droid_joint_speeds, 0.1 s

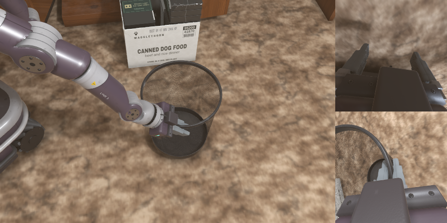R joints 57 66 49 32 -28 -14 38, 412 -681 278, 47 -52 -71, -85 -49 -21, 11. L joints -34 84 22 55 0 19 34, 410 -47 154, 0 0 -100, 0 -100 0, 94. Torso joints 260. Camera -36 -916 1170, 45 30 -84, 58 -82 2

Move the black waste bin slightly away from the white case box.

[0.00, 0.33, -0.37, 0.07, -0.25, 0.02, 0.25, 1.00, 0.00, 0.00, 0.00, 0.00, 0.00, 0.00, 0.00, 0.00, 0.000]
